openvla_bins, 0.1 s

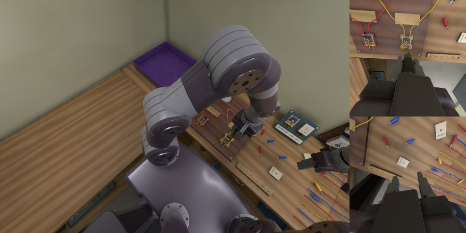R 518 194 551, 1 48 88, 99 14 -9, 52. L 277 70 635, 1 47 88, 60 70 -38, 30. Base. Camera 749, 0 -48 -88

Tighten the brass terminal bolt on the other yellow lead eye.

128 128 128 128 128 128 140 128 128 127 127 119 109 56 128 128 128
